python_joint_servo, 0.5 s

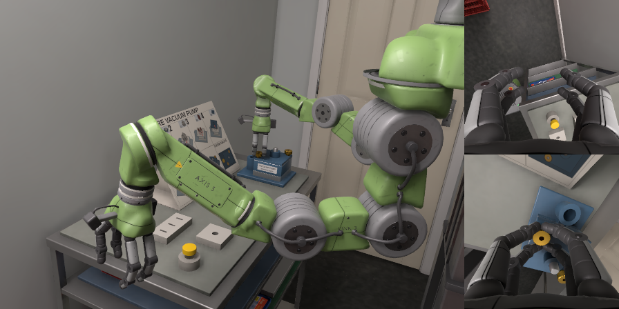R joints 25 22 76 1 43 -123 87, 565 -426 119, 0 0 -100, 35 -94 0, 0, tips 20 -8 145, 18 7 145, -18 7 146, -18 -5 145. L joints 29 -8 80 53 63 -151 -162, 494 423 176, 18 10 -98, 95 -28 14, 59, tips 18 38 147, 18 -38 147, -18 -38 147, -18 38 147. Torso joints 709. Base. Camera 61 878 644, 40 -84 -36, -89 -45 5
right.servo_j([0.440, 0.388, 1.324, 0.023, 0.742, -2.146, 1.518])
right.gripper.move(0.000)
right.move_thumb(0.020, -0.008, 0.145)
right.move_index(0.018, 0.007, 0.145)
right.move_middle(-0.018, 0.007, 0.146)
right.move_ring(-0.018, -0.005, 0.145)
left.servo_j([0.503, -0.132, 1.404, 0.926, 1.094, -2.638, -2.827])
left.gripper.move(0.059)
left.move_thumb(0.018, 0.038, 0.147)
left.move_index(0.018, -0.038, 0.147)
left.move_middle(-0.018, -0.038, 0.147)
left.move_ring(-0.018, 0.038, 0.147)
torso.move(0.709)
base.move(0.000, 0.000, 0.000)

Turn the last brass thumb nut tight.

right.servo_j([0.441, 0.391, 1.321, 0.026, 0.754, -2.158, 1.947])
right.move_thumb(0.019, 0.000, 0.141)
right.move_index(0.018, -0.006, 0.139)
right.move_middle(-0.018, -0.008, 0.138)
right.move_ring(-0.018, 0.008, 0.138)
left.servo_j([0.505, -0.133, 1.404, 0.927, 1.095, -2.638, -2.828])
left.gripper.move(0.060)
